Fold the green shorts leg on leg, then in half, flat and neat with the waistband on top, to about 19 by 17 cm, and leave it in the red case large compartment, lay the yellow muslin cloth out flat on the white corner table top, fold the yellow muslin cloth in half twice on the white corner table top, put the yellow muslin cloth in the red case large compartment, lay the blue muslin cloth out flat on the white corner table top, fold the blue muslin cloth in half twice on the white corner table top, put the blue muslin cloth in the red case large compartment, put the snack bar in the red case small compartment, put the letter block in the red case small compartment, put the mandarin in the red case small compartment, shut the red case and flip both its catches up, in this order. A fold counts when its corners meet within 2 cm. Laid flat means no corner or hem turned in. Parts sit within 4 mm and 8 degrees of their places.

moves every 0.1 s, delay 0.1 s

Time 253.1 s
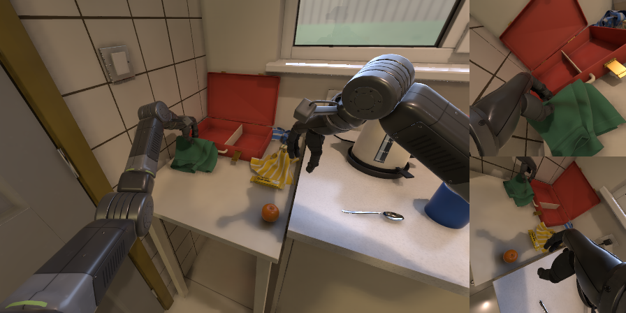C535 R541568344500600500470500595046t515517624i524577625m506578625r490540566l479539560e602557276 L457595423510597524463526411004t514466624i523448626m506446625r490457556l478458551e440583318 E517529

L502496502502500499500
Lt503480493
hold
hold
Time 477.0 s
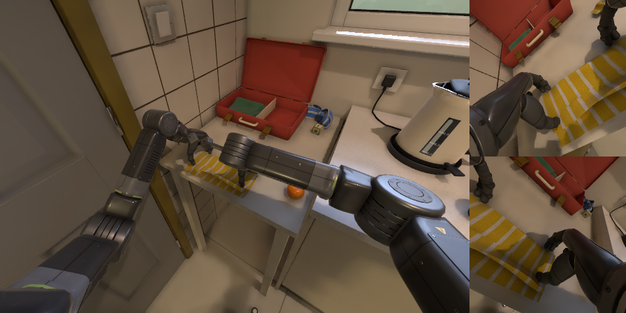C543 R509621356499600501548500588060t516506624i524581625m506582625r490540566l479539560e567575294 L467621380502600499442500418067t515496624i524416625m506413625r490460566l479461559e425609299 E513538

Rt499500500 Lt500494501i500503500m500502500r500500499
Rt499501500 Lt500488500i500506500m500505499r500500497l500500498
Rt499502500 Lt500483500i499508500m500507499l501500497
Rt499502500 Lt500487500r500500497
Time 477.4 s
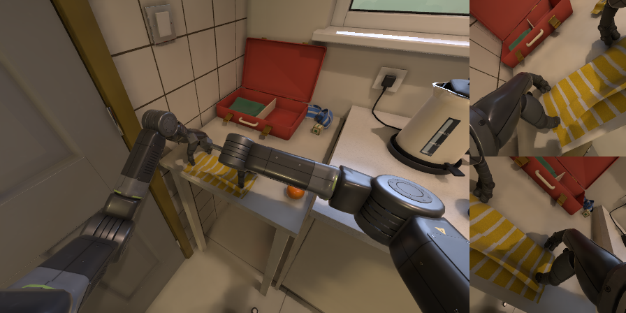C543 R509621355499600501548500588060t515507624i524582625m506582625r490540566l479539560e567575294 L466621380501600499442500418057t515491624i524420625m506417625r490460564l479461558e425609299 E513538

Rt499503500 L501501499t500493500i500504500m500504500r500500497l501499498
Rt499504501 Li500503500m500503500r500500497l500500498
Lt500498500r500500497l500500498
Rt499505500 Li500502500r500499499l500499499
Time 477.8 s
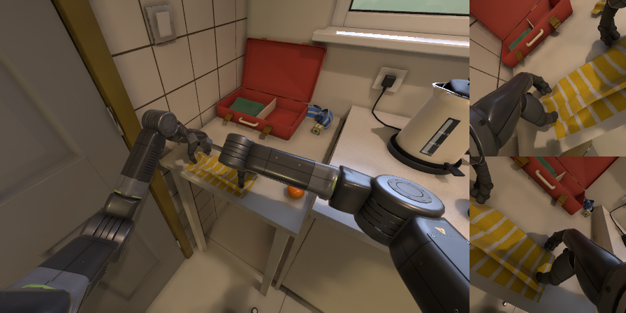C543 R509621355499600501548500588059t515508624i524582625m506582625r490540566l479539560e567575294 L466621380501600499442500418045t515484624i523425625m506422625r490460561l479460555e425609299 E513538

R501501500501500500500t499505500 Lm500501500l500499500
Rt499505500 Lr500499501l500500501
Rt500505500 Lt500499500r500500502l500501502
hold
R502499500t500505500 L501500500r500500502l500500502
R502497500t500505500 L501497500
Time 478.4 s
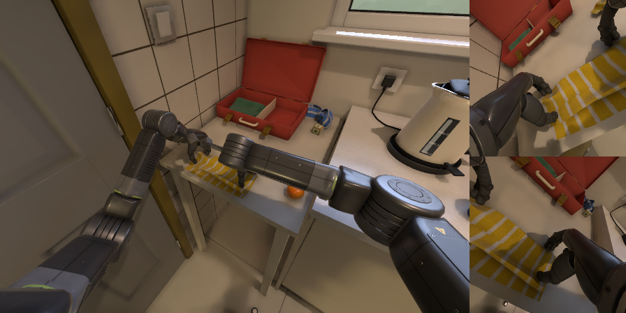C542 R507615354498600501548500588057t514510624i524582625m506582625r490540566l479539560e565570293 L465615380501600499442500418044t515484624i523427625m506423625r490459562l478460557e423603298 E513538

R501493500t500505500 L501493499r500500502
R501489499 L501489499t500499500
R500487498t501505500i500495500m500495500 L500487499t500496499i500502500m500502500l501501501
R501489498501499500500i500490500m500490500 L501488499501500499500t501490499i500505500m500505500r500500499l501500499
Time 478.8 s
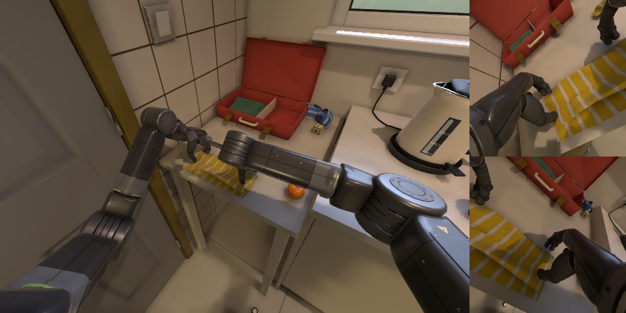C543 R509618355499600502548499588050t515516625i524581625m506581625r490540566l479539560e567574294 L466618380502600499442500418041t515482624i523427625m506424625r490459564l479460558e425608299 E513538

R502492501503499499500t500504500i500495500m500495500 L503491500502500498500t500499500i501500500m500500501r500500502l500501502
R504494506504498498500t500504500i500495500m500496500 L506494503504501497500t500501500i500499500m500499500
R505496509505498498500t500501500i500499500m500499500 L510496506505501496500t500495500i500502500m500503500r500500501l500500501
R507496512506498498500t500506499i500496500m500496500r500500499l500500499 L512497508505501496500t500500501i500500501m500502500r500500501l500500501
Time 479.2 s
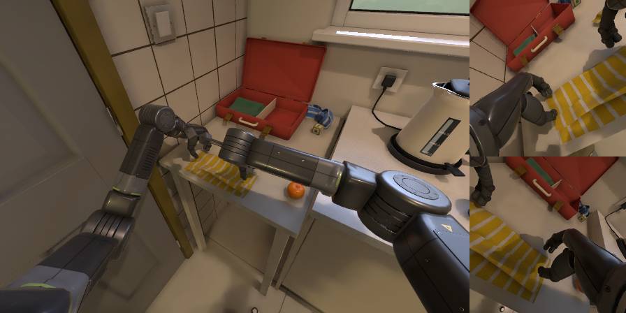C543 R510616358501600506545494589038t515520625i524573625m506574625r490540566l479539560e568572294 L469616382506600504442506419035t515478624i523429625m506426625r491460566l479461559e426608300 E513538

R508497512507497498500t500501500i500499500m500500501r499500500 L512497508504501496500t500498500i500501500
R507497510507497498500t500507499i500496500m500497500r500500499 L511497507505502496500t500502500i500498500m500501500
R505500506505498498500t500499500i500501500m500499500r500500501 L508499504504501496500t500501500m500501500
R503503503503499499500i500501500m500499500l501500501 L504503501503501497500i500499500
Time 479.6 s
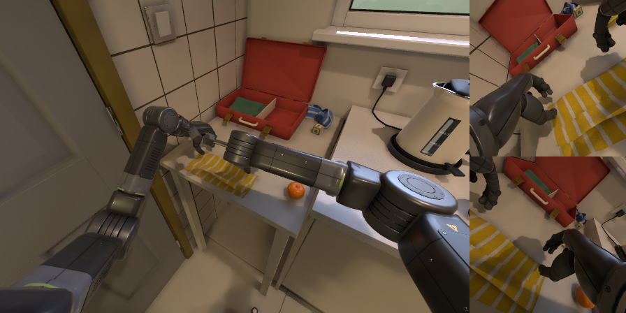C543 R512615362503599515542485590031t515525624i524570625m506571625r490540565l478539559e570572294 L473615385511599509441514421034t515477624i524428625m506428625r491460566l478461560e428609299 E513538

R501505500m500501500 L501505500
R500506499 L501506499
R500505499 L501505498
hold
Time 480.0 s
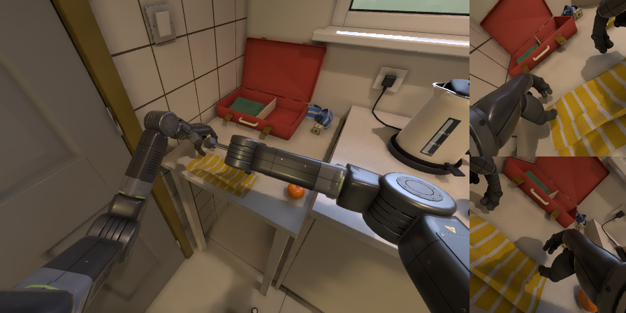C543 R512618363503599516542484590035t515522624i524572625m506572625r490540567l479539560e570574294 L473618385513599510441516421034t515478624i524428625m506428625r491460566l478461560e428610298 E513538

hold
R501499498
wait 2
L501499501
L501499502
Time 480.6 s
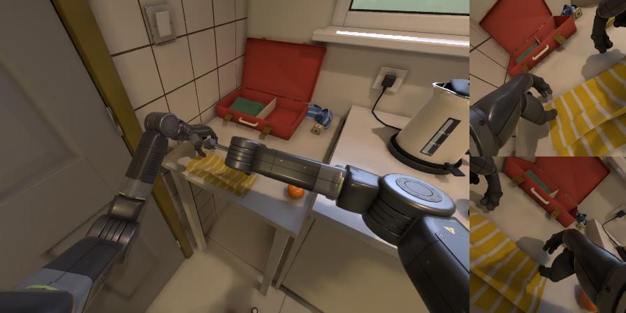C543 R512618362503599516542484590035t515522624i524572625m506572625r490540567l479539560e570574293 L473618386513599511441516421034t515478624i524428625m506428625r491460566l478461560e428610298 E513538

L502499503
R501499499 L502499504
L502499505
L502499505
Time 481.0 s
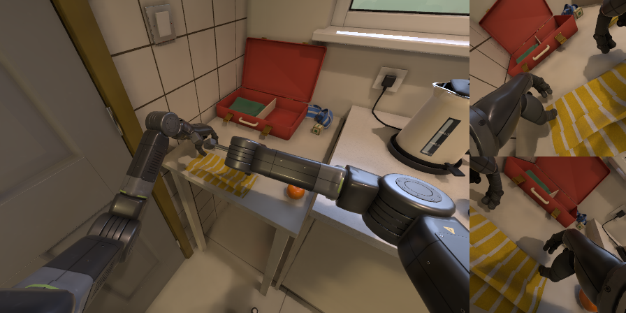C543 R512618363503599516542484590035t515522624i524572625m506572625r490540567l479539560e570574293 L473618387513599511441516421034t515478624i524428625m506428625r491460566l478461560e429609299 E513538

R501499499 L502498505
L502498504
R501499499 L502499503
R501500499 L502499503500500501500
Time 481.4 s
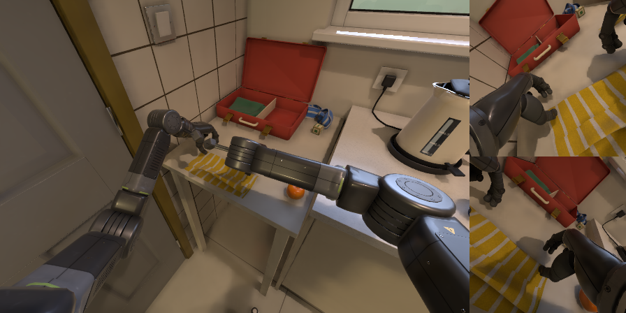C543 R512618363503599516542484590035t515522624i524572625m506572625r490540567l479539560e570574293 L474618390513599511441516421034t515478624i524428625m506428625r491460566l478461560e430608301 E513538

L501499502
hold
R501500499 L501500499
R501502499 L501502499
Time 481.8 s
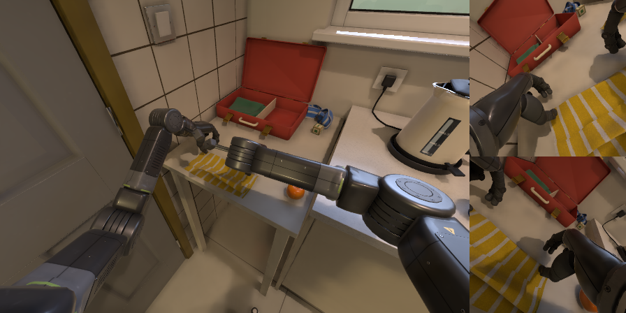C543 R512618363503599516542484590035t515522624i524572625m506572625r490540567l479539560e570574293 L474618391512599510441515421034t515478624i524428625m506428625r491460566l478461560e430607301 E513538

R501503499e499499500 L501503499
R501504499e499499500 L500504499
R501503499 L500503499
R500503499 L500503499
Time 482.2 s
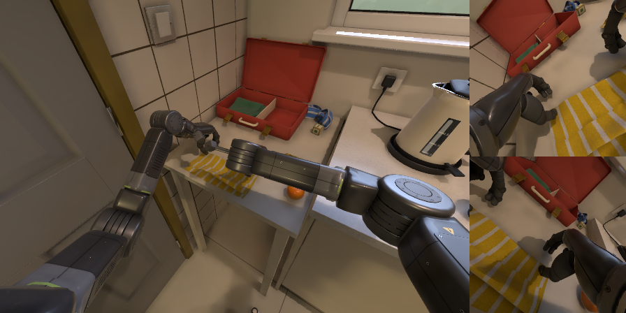C543 R513620363503599516542484590035t515522624i524572625m506572625r490540567l479539560e570574293 L474620391512599511441516421034t515478624i524428625m506428625r491460566l478461560e430608301 E513538

R501499499 L501499499
hold
Rt500499501 Lt499501500
hold
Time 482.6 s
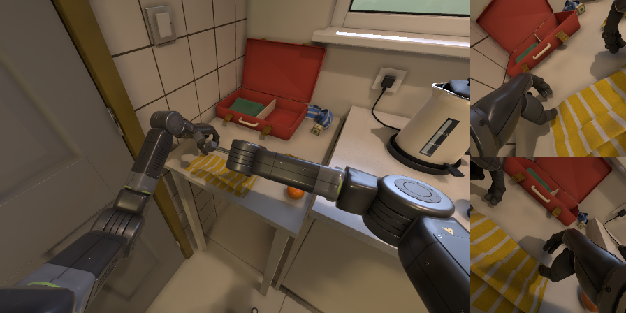C542 R511615362503599515542485589035t515522624i524572625m506572625r490540567l479539560e568569293 L473615390512599510440515421034t515478624i524428625m506428625r491460566l478461560e428602301 E513538

hold
Rt500499500 Lt500501500
hold
R500500499 L500500499
R500501499
L500501499
R501502499
Rt500498500 L501502500
hold
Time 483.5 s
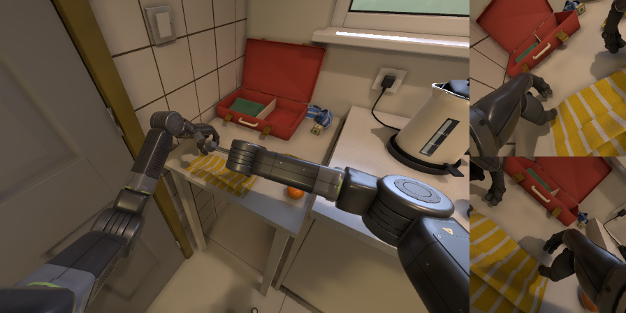C542 R511615362503599516542485589034t515523624i524572625m506572625r490540567l479539560e568569292 L472615390512599510440515421034t515478624i524428625m506428625r491460566l478461560e428602301 E513538

Lt499502501
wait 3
R500502499
R499502498 L499502497
R498502496t500497501 L498502495
R497502494t500497501 L496502493
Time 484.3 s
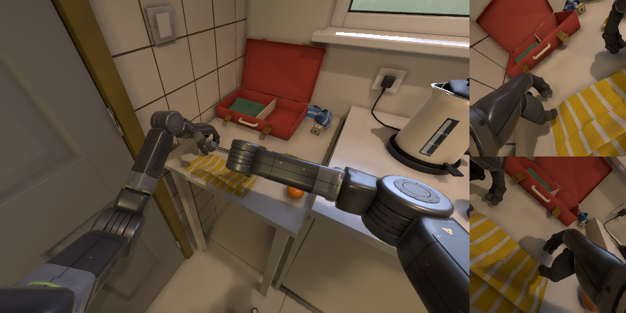C542 R511615362503599515542485589034t515523624i524572625m506572625r490540567l479539560e568569293 L472615390512599510440515421033t515477625i524428625m506428625r491460566l478461560e428603301 E513538

R496502491t500496501 L495502491t499504500
R495502490t500494501 L495502489t499505500
R495502490t500493501 L494503488t500507500
R494503490t500492501 L494503488t500507501
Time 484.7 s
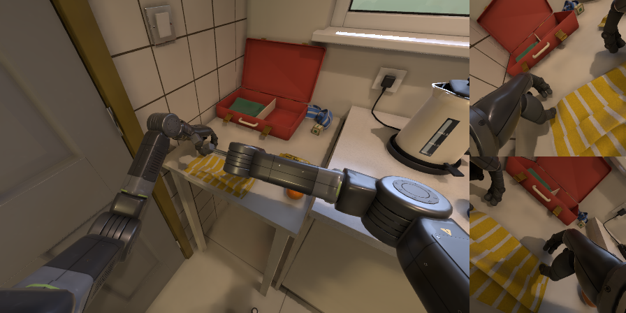C542 R509615359503599516542484589032t515525624i524572625m506572625r490540567l479539560e567570292 L470615386512599511440516421032t514475624i524428625m506428625r491460566l478461560e425605298 E513538

R494503490t500491501 L494503489t500508501
R494503489 L494503489
R495504489t500490502 L494504488t500509501
R495504489t500490502 L494504488t501509502
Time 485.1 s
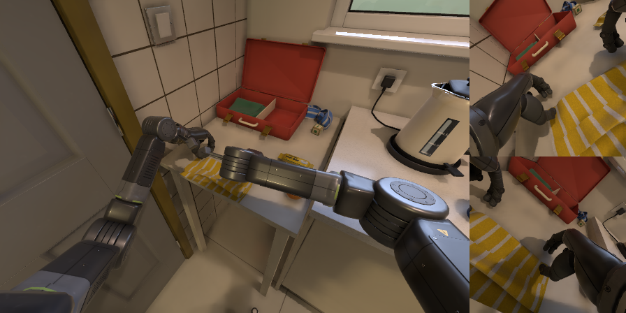C542 R507615356503599516542484589032t515525624i524572625m506572625r490540567l479539560e567571292 L468615383512599511440516421032t514475623i524428625m506428625r491460566l478461560e423607295 E513538

R494504490t500489502 L494504488t501510502
R494504489t500488501 L494504489
R494504489t501487501 L494505489t501511501
R494504489t501487501 L494505488t500511501
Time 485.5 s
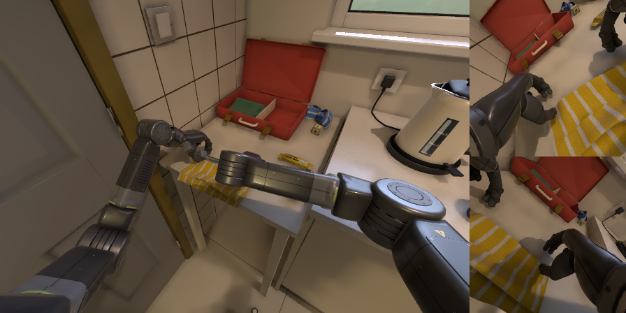C542 R505615353503599516542484589033t515524624i524572625m506572625r490540567l479539560e566571292 L465615380512599511440516421032t515476624i524428625m506428625r491460566l478461560e420608293 E513538

R494505489 L493505488t500512501
R494504489t500488501 L493504488
R494504489 L493505488t500512501
R493504489t500487501 L494505488t500512501
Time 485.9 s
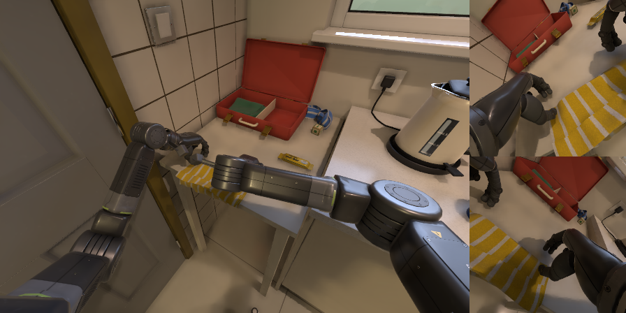C542 R502615350503599516542484589034t515523624i524572625m506572625r490540567l479539560e565572292 L463615376512599511440516421034t515477624i524428625m506428625r491460566l478461560e417609290 E513538

R493504489 L494505488
R494504489 L494504488t500512501
R495504489 L493504488
R495504490t500489500 L494505488
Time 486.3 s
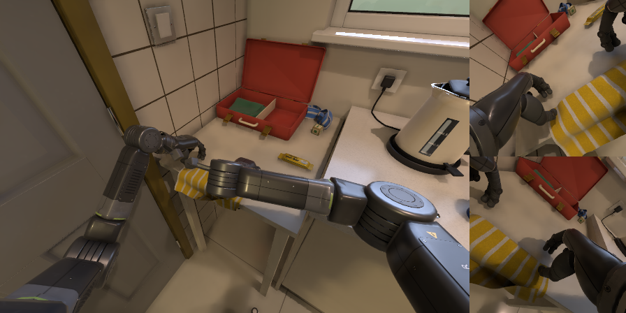C542 R500615346503599516542485589036t515521625i524572625m506572625r490540567l479539560e564573292 L460615372512599511441516421035t515479624i524428625m506428625r491460566l478461560e414610287 E513538

R495504490 L495505489t500511502
R496504492 L496504491
R497503493 L497504493
Rt500492501
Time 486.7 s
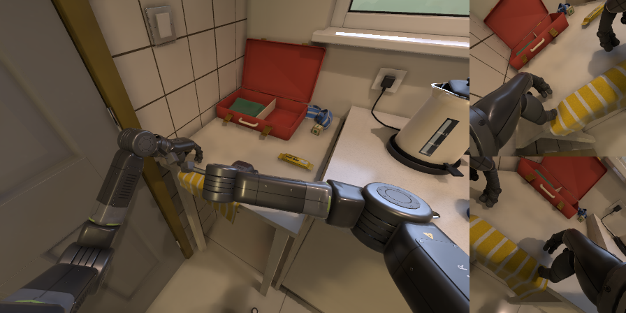C542 R499615343503599516542485589038t515519624i524572625m506572625r490540567l479539560e563574292 L458615369512599511440516421036t515479625i524428625m506428625r491460566l478461560e412611284 E513538

L499504497
Rt499494501 Lt501509500
hold
Rt499495501 L500503498t500507500
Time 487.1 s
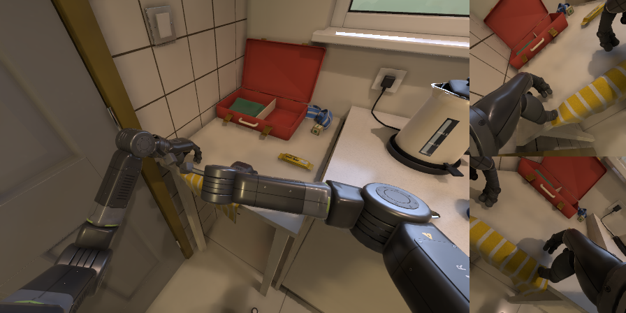C542 R498615343503599516542485589038t515519624i524572625m506572625r490540567l479539560e563574292 L458615368512599511440516421037t515481625i524428625m506428625r491460566l478461560e412611284 E513538

R500503498
R500502498t500495501 Lt500506500
Rt500496501 Lt500505500
hold
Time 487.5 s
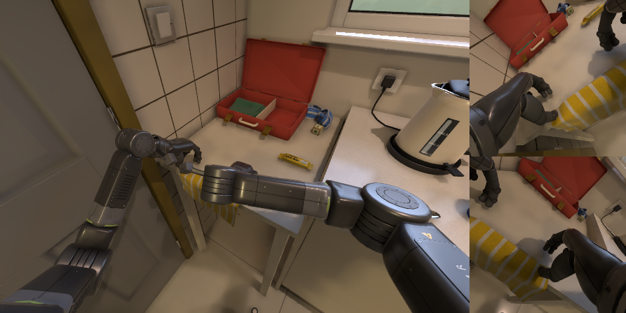C542 R498615343503599515542485589037t515520625i524572625m506572625r490540567l479539560e563574292 L458615368512599511440515421038t515481625i524428625m506428625r491460566l478461560e412611284 E513538

Lt500504500
Rt500496500 Lt500503500
hold
Rt500497500 Lt499502500
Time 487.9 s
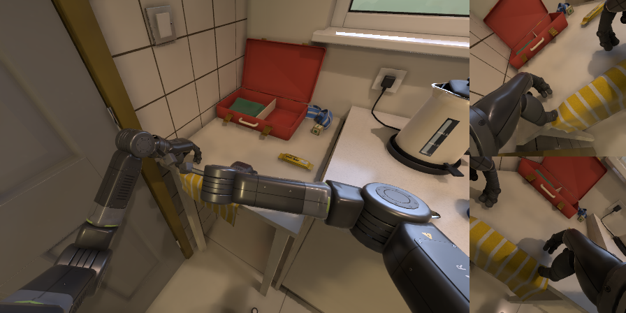C542 R498615343503599515542485589037t515520625i524572625m506572625r490540567l479539560e563574292 L458615368512599510440515421037t515481624i524428625m506428625r491460566l478461560e412611284 E513538

Lt499502501
hold
Rt500498500 Lt499501501
hold
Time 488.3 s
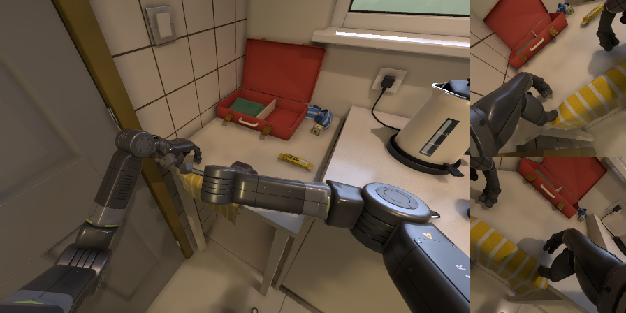C542 R498615343503599516542485589036t515521624i524572625m506572625r490540567l479539560e563574292 L458615368512599510440515421037t515480625i524428625m506428625r491460566l478461560e412611284 E513538

Lt500501500
Rt500498501 Lt500501500
Lt499500500
hold
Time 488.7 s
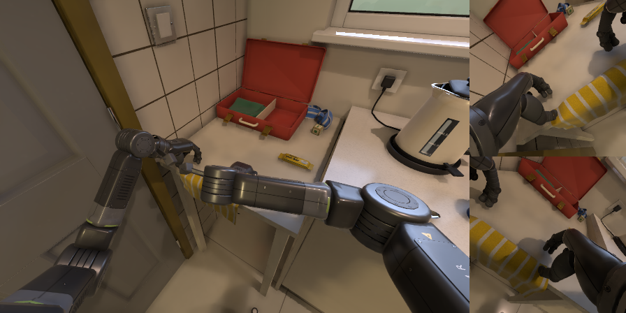C542 R498615343503599516542485589036t515521625i524572625m506572625r490540567l479539560e563574292 L458615368512599510440515421036t515480625i524428625m506428625r491460566l478461560e412611284 E513538

Rt500498500
hold
Rt500498500 Lt500499500
hold
